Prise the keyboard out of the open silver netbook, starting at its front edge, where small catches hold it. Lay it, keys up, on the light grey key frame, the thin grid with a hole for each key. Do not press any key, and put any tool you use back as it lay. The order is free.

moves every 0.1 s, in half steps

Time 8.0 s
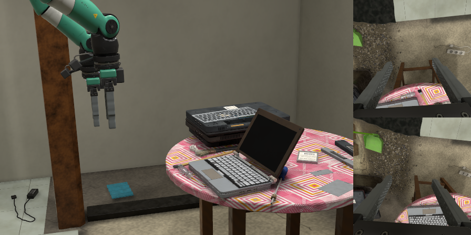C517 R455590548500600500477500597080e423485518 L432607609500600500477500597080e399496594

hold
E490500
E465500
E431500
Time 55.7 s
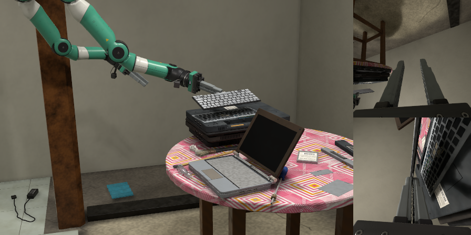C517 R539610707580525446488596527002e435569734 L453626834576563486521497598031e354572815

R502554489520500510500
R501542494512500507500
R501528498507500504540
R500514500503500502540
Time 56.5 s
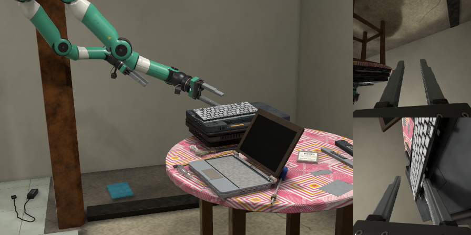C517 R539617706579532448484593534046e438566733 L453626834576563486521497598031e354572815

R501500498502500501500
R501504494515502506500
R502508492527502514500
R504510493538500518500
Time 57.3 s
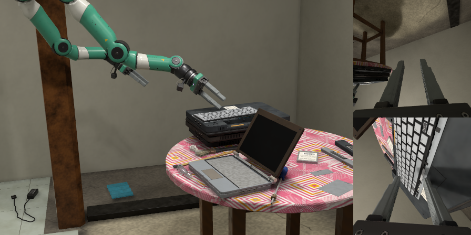C517 R539620705572559463472573562046e436568728 L453626834576563486521497598031e354572816

R498504511
R496502514
R494502515502500501500
hold
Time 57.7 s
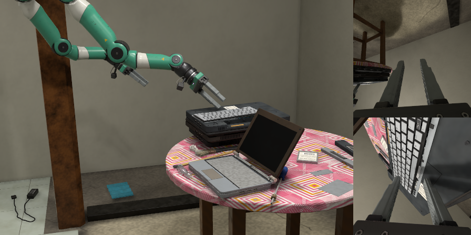C517 R539620707571562466470569565046e436568728 L453626834576563486521497598031e354572816

R497500505
hold
hold
R492478516489500496500
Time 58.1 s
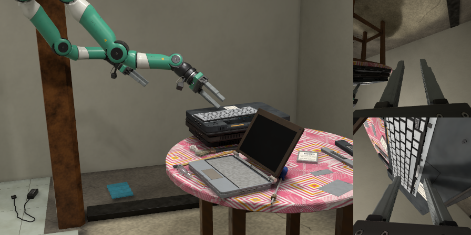C517 R539620707571562466470570565046e435568728 L453626834576563486521497598031e354572815

R487456530477500488500
R483438536465500484500
R484432530462500482500
R488428523458500480500
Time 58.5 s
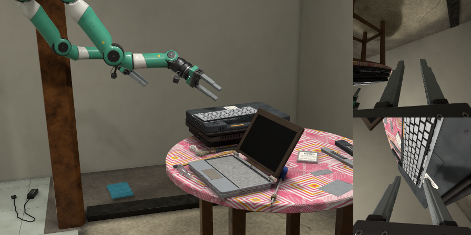C517 R536611713575549456476583551046e430572732 L453626834576563486521497598031e354572816

R490432520460502481500
R494452515472502485500
R498474508
hold
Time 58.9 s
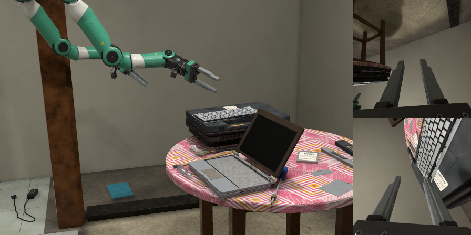C517 R535603715578536449483591537046e428573735 L453626834576563486521497598031e354572816

hold
hold
hold
hold
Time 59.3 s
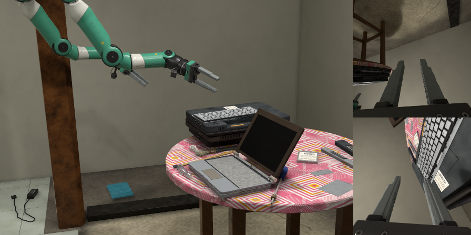C517 R535603715578535449483591537046e428573735 L453626834576563486521497598031e354572815

hold
hold
hold
hold
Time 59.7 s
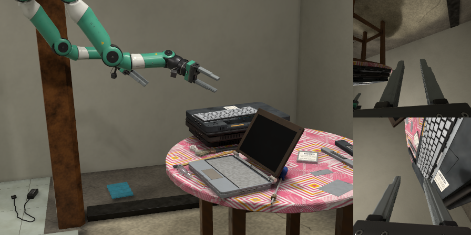C517 R535603715578535449483591537046e428573735 L453626834576563486521497598031e354572815

done
